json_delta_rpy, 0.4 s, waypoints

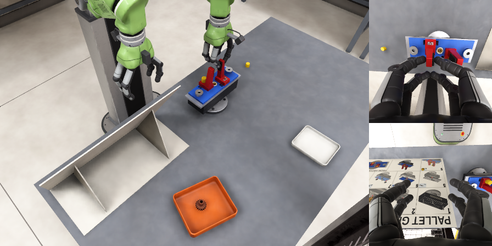R 451 -274 249, 0 0 -100, -2 100 0, 79, tips 19 -48 146, 18 47 146, -18 48 147, -18 -48 147. L 488 21 183, 1 5 -100, 3 -100 -5, 15, tips 18 14 145, 18 -16 146, -18 -7 146, -18 7 146. Base. Camera 949 -594 828, -43 43 -80, 70 71 1

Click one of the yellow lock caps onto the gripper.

{"right": {"position": {"x": 0.1, "y": 0.1, "z": 0.1}, "thumb": {"thumb_x": 0.0, "thumb_y": -0.2, "thumb_z": 0.0}, "index": {"index_x": 0.0, "index_y": -0.5, "index_z": 0.0}, "middle": {"middle_x": 0.0, "middle_y": 0.4, "middle_z": 0.0}, "ring": {"ring_x": 0.0, "ring_y": -0.4, "ring_z": -0.2}}, "left": {"position": {"x": 0.0, "y": 2.2, "z": 26.9}, "grip": 0.26, "thumb": {"thumb_x": 0.0, "thumb_y": 10.6, "thumb_z": 0.8}, "index": {"index_x": 0.0, "index_y": -6.9, "index_z": 1.0}, "middle": {"middle_x": 0.0, "middle_y": -14.3, "middle_z": 0.8}, "ring": {"ring_x": 0.0, "ring_y": 14.3, "ring_z": 0.8}}, "base": {"forward": 0.0, "left": -0.1, "turn_left": 0.0}}
